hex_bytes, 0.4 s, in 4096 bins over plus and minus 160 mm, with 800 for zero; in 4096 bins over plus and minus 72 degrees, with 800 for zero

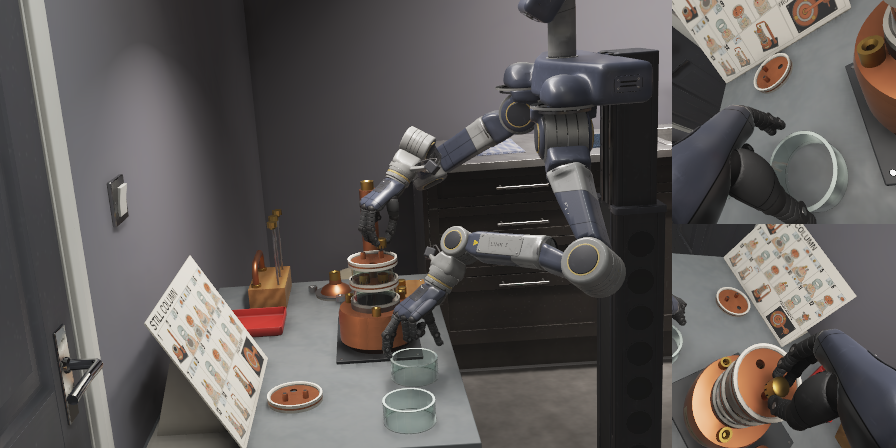R 65 506 1838, -4 100 -2, -88 -5 -47, 16, tips 15 31 124, 23 63 125, 6 61 125, -10 43 55, -22 42 50. L 111 689 1636, 0 100 0, 95 0 32, 96, tips 15 12 123, 24 -105 125, 7 -106 125, -10 -40 66, -21 -39 60. Base. Camera 753, -2 24 97, 100 8 0

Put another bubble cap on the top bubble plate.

800804824800800800FBC7EB7C28197FF81180680282C81280080080080080080080080080080080080000E800800800800800800800800800800800800800800800800800800
